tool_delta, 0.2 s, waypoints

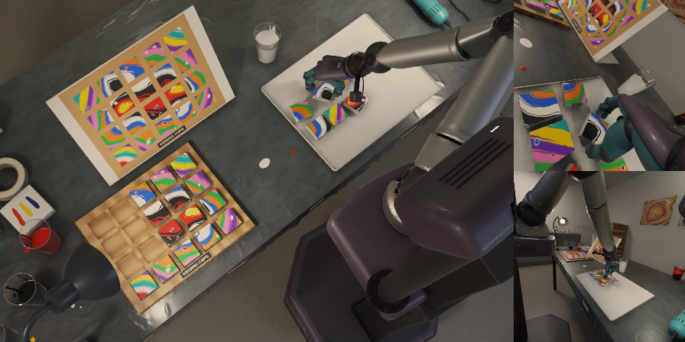R 182 1423 746, 0 100 0, -95 0 31, 57, tips 15 11 125, 24 83 125, 6 83 125, -10 41 65, -22 40 58. Base. Camera 1448, 0 94 34, 100 0 0

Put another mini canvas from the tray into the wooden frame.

R500500502500500500500t500500500i500500500m500499500r500499501l501499501
